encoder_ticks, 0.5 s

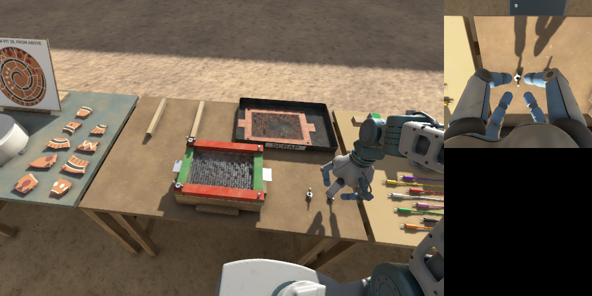R joints 73 -77 9 122 0 48 -44, 423 -139 60, 0 0 -100, 68 74 0, 40, tips 0 -29 157, 29 0 157, 0 30 157, -29 0 158. Torso joints 520. Base. Head 9 50. Camera 16 175 688, 64 10 -77, 16 -99 0
2880,1176,2154,3441,2045,2598,1550,40,0,-29,157,29,0,157,0,30,157,-29,0,158,520,0,0,2048,2150,2617

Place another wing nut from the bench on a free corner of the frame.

2884,1175,2204,3467,2044,2519,1473,28,0,-22,157,23,0,157,0,23,157,-21,0,158,520,0,0,2048,2150,2616
